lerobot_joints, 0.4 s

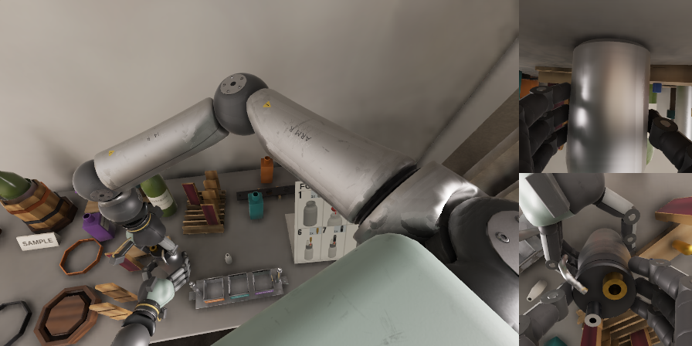R joints 91 -4 -110 82 -71 3 139, 474 79 163, 0 -1 -100, 80 61 -1, 54, tips 0 -37 145, 23 31 146, 0 35 147, -23 31 146. L joints -2 42 -57 107 19 -12 -62, 467 79 66, 77 -50 -40, 54 84 0, 67, tips 0 45 145, 23 -39 146, 0 -40 146, -23 -37 146. Torso joints 841. Base. Head -30 50. Camera 121 -37 784, 55 -32 -77, -50 -87 0
{"right_j1.pos": 90.5, "right_j2.pos": -4.4, "right_j3.pos": -110.1, "right_j4.pos": 81.9, "right_j5.pos": -70.6, "right_j6.pos": 3.1, "right_j7.pos": 139.5, "right_grip.pos": 43, "right_thumb_x.pos": 0.0, "right_thumb_y.pos": -37.5, "right_thumb_z.pos": 145.1, "right_index_x.pos": 23.0, "right_index_y.pos": 30.5, "right_index_z.pos": 146.4, "right_middle_x.pos": 0.0, "right_middle_y.pos": 34.6, "right_middle_z.pos": 146.6, "right_ring_x.pos": -23.0, "right_ring_y.pos": 30.9, "right_ring_z.pos": 146.4, "left_j1.pos": -2.0, "left_j2.pos": 42.0, "left_j3.pos": -57.0, "left_j4.pos": 106.6, "left_j5.pos": 19.3, "left_j6.pos": -12.3, "left_j7.pos": -62.2, "left_grip.pos": 53, "left_thumb_x.pos": 0.0, "left_thumb_y.pos": 44.8, "left_thumb_z.pos": 144.7, "left_index_x.pos": 23.0, "left_index_y.pos": -38.9, "left_index_z.pos": 146.2, "left_middle_x.pos": 0.0, "left_middle_y.pos": -39.6, "left_middle_z.pos": 146.2, "left_ring_x.pos": -23.0, "left_ring_y.pos": -37.2, "left_ring_z.pos": 145.7, "t1.pos": 841.5, "forward.pos": 0.0, "left.pos": 0.0, "turn_left.pos": 0.0, "pan.pos": -30.0, "tilt.pos": 50.0}

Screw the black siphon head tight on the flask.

{"right_j1.pos": 90.9, "right_j2.pos": -4.4, "right_j3.pos": -109.7, "right_j4.pos": 82.0, "right_j5.pos": -70.9, "right_j6.pos": 3.4, "right_j7.pos": 152.5, "right_grip.pos": 41, "right_thumb_x.pos": 0.0, "right_thumb_y.pos": -36.6, "right_thumb_z.pos": 145.0, "right_index_x.pos": 23.0, "right_index_y.pos": 30.0, "right_index_z.pos": 146.4, "right_middle_x.pos": 0.0, "right_middle_y.pos": 33.6, "right_middle_z.pos": 146.7, "right_ring_x.pos": -23.0, "right_ring_y.pos": 30.3, "right_ring_z.pos": 146.4, "left_j1.pos": -2.1, "left_j2.pos": 42.2, "left_j3.pos": -57.0, "left_j4.pos": 107.3, "left_j5.pos": 19.5, "left_j6.pos": -12.8, "left_j7.pos": -62.6, "left_grip.pos": 41, "left_thumb_x.pos": 0.0, "left_thumb_y.pos": 13.7, "left_thumb_z.pos": 138.0, "left_index_x.pos": 23.0, "left_index_y.pos": -21.2, "left_index_z.pos": 143.4, "left_middle_x.pos": 0.0, "left_middle_y.pos": -20.9, "left_middle_z.pos": 143.4, "left_ring_x.pos": -23.0, "left_ring_y.pos": -21.0, "left_ring_z.pos": 142.5, "t1.pos": 838.1, "forward.pos": 0.0, "left.pos": 0.0, "turn_left.pos": 0.0, "pan.pos": -30.0, "tilt.pos": 50.0}
